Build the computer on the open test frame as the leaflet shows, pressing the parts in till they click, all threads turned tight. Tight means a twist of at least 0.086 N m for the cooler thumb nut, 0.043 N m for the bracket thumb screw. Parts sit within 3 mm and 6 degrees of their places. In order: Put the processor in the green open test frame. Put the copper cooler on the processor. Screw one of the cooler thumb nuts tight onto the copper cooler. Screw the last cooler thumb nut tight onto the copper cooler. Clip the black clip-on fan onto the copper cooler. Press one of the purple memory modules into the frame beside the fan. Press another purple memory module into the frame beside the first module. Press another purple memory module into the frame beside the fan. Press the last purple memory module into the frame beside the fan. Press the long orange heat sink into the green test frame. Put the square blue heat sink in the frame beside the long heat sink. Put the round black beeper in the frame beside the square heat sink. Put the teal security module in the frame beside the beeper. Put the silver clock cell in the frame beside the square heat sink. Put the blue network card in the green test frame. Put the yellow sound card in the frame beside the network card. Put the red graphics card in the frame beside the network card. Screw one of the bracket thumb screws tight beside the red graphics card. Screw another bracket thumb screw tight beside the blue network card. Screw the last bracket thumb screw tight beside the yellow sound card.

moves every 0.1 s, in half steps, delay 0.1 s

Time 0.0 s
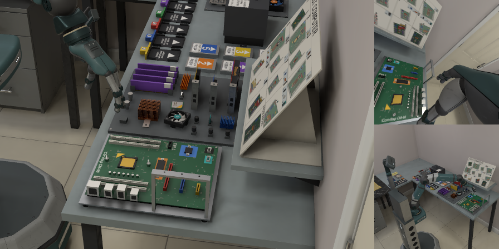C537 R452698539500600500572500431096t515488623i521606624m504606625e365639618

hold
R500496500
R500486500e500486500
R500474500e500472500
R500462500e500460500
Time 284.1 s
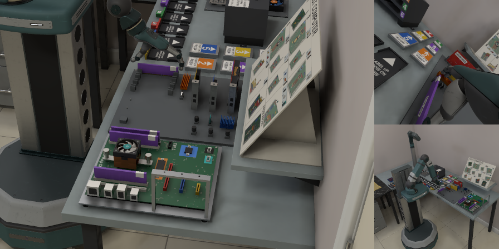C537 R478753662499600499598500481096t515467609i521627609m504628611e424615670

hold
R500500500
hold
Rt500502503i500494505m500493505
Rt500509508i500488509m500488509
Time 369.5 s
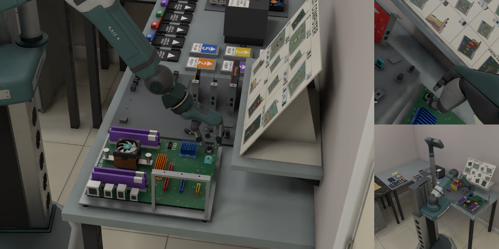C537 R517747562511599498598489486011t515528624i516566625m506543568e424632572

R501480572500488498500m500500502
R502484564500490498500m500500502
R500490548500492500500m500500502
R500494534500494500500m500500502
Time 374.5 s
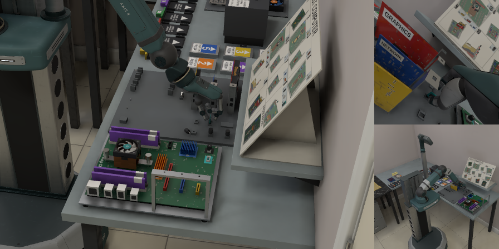C537 R519754597511599498597488478001t515535624i516557626m506543574e430637613

Rt500504500i500495500
Rt500502500i500497500
Rt500503499i501495498
Rt501508497i502490496m500500497
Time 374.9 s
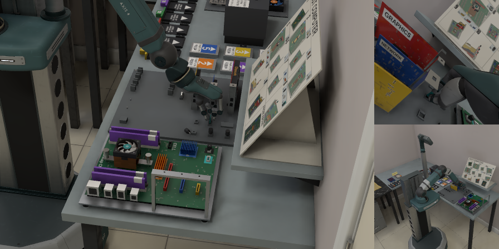C537 R519754597511599498597488478000t515537625i516554626m506543574e430637613

Rt501513495i502487494
Ri502489495m500500497
Rt501513495i502488495m500500497
Rt502512496m500500497
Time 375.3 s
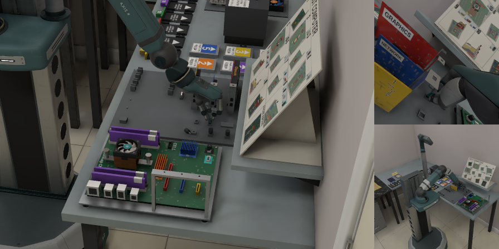C537 R519754597511599498597488478000t515538624i517552625m506544571e430637613

Rm500500497
R500498500
R500486500m500500497
R500472500
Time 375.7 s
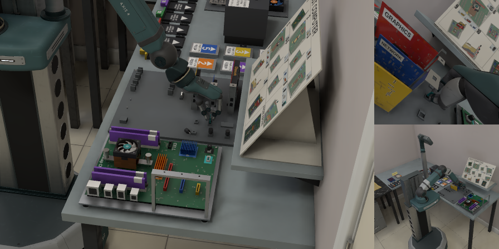C537 R519754597511599498597488478000t515538624i517552625m506544568e430637613

R510454497m500500497
R518444497
R522448496
R516464497m500501498
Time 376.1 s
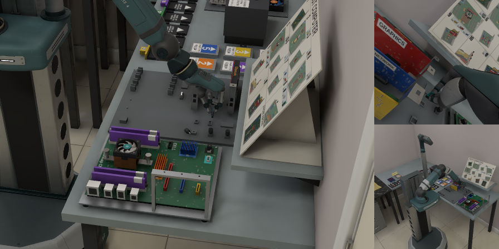C537 R521746596512599498597488478000t515538624i517552625m507544564e428633613

R508480498
hold
hold
R500500500
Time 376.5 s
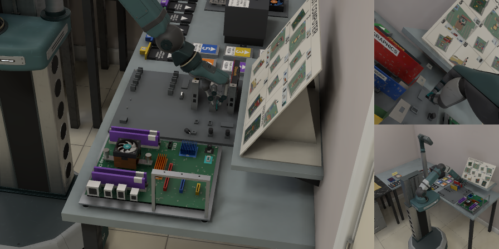C537 R523741596511599498597488478000t515538624i517552625m507545563e426631613

B501500500
B508500500
B521500500
B536500501
B549500501
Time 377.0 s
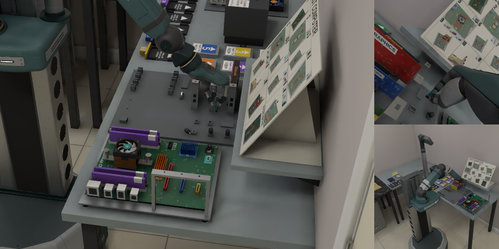C537 R523741593511599497597488479000t515538624i517552625m507545563e426631610

B558500502
B561500502
B560500502
B555500501
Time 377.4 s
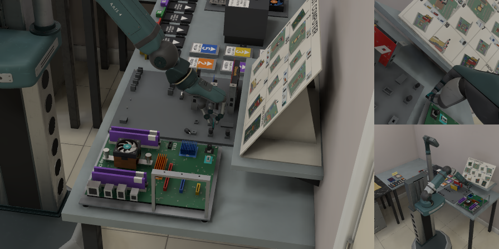C537 R520741571511599498597488479000t515538624i517552625m507545563e423631588

B546500501
B533500501
B518500500
hold
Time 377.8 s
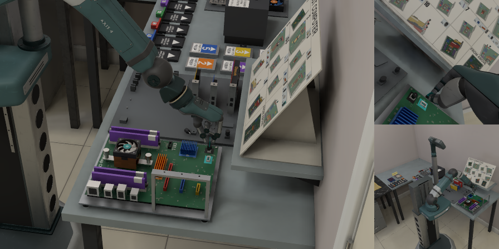C537 R517741552511599498597488479000t515538624i517552625m507545563e420631569

hold
hold
hold
hold
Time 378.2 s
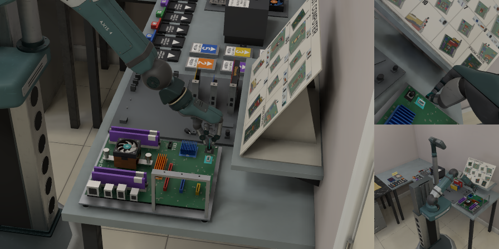C537 R517741551511599498597488479000t515538624i517552625m507545563e420631568

hold
R500502500
R500512500503502503500
R500526500506506507500
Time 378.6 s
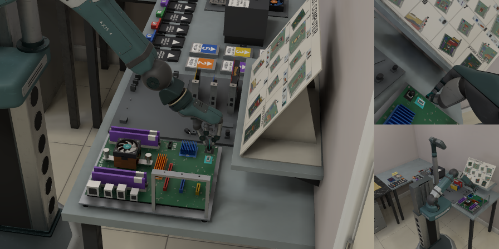C537 R517741551511599498597489479000t515538624i517552625m507545563e420631568

R501532502506506507500
R501532502
R498526501
R500516500
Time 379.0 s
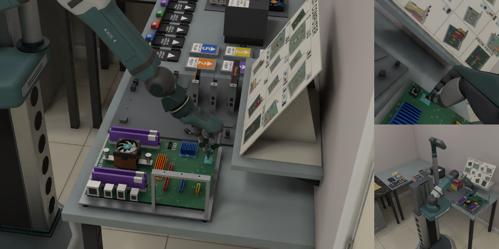C537 R517748551508600501597493476000t515538624i517552625m507545563e422636567

R500508500
hold
hold
R498506501t504521491i504479490m500500501
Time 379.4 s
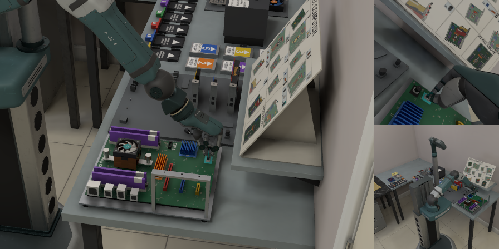C537 R517749551508600501597493476000t515538624i517552625m507545563e423636567

R496512501t506533483i507468482
R497514503t506535481i507466479
R497514503i508466479
R498518501m500500499
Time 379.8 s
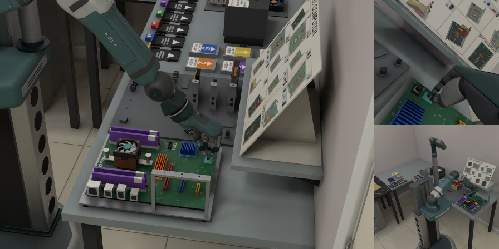C537 R517750551508600501597492476000t515540623i517552625m507545564e423637567

R498520501501500502500i508465478
hold
hold
R498512501t504526488i506472485
R498506501t501509497i502490496
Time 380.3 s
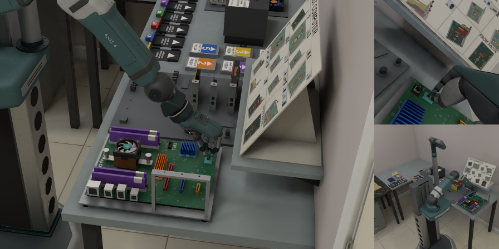C537 R517750551508600501597492476000t515540623i517552625m507545563e423638567

R499504502t500499500i500501500
R499500502t500497500i499503500
Rt500495500i499504500
R500494500t501492500i499508499m500499505
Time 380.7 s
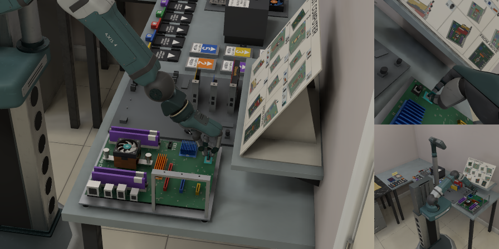C537 R516750551508600501597493476000t514537623i516555626m507545563e423637567

R500478500t501494501i499508500m500499504
R493462498t501497501i500505500m500499508
R465456496498498499500
R433460493495498497500m500501504
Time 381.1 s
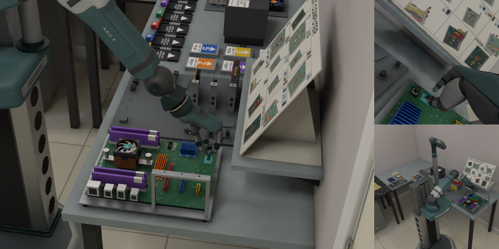C537 R514744551508600500597492476007t515531624i516563625m507543571e420631567

R411468489493498498500m500500502
R404476487491498498500i499500500m500500502
R402482487491498498500
R405484489491498498500m499500502
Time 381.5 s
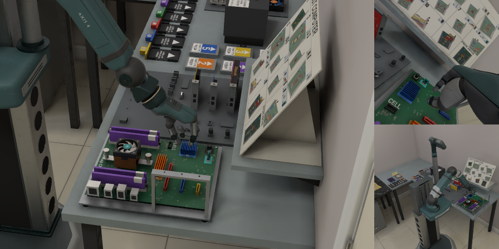C537 R498739549510599496597489478007t515531624i515563625m507543573e412621567

R416484490491498498500
R430486490493500498500m500500501
R448490493496500499500
R465494496
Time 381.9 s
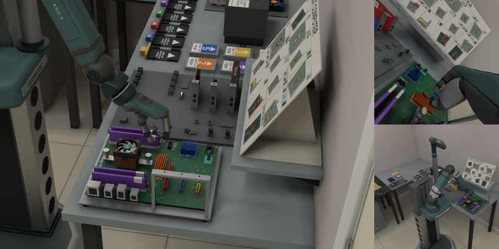C537 R481736547512599490597486479007t515531624i515563625m506543574e403613567

R482498497498500501500
hold
hold
hold
B497500500
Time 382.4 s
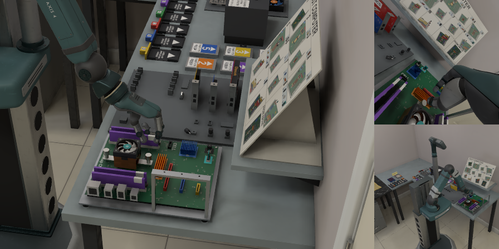C537 R478735546512599489597486480007t515531624i515563625m507543574e401611567

B490500500
B479500500
B468500500
B457500500
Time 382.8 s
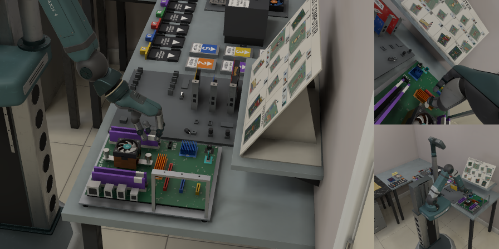C537 R479735550512599490597486480007t515531624i515563625m507543574e402611571

B448500500
B441500499
B436500499
B432500499
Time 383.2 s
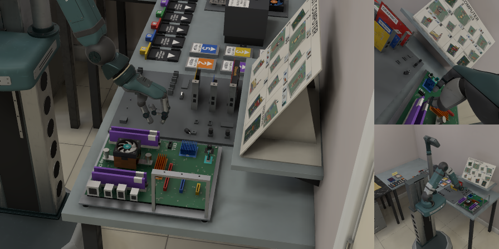C537 R482735574512599489597486480007t515531624i515563625m507543574e406611597

B429500500
B429500500
B432500500
B436500500
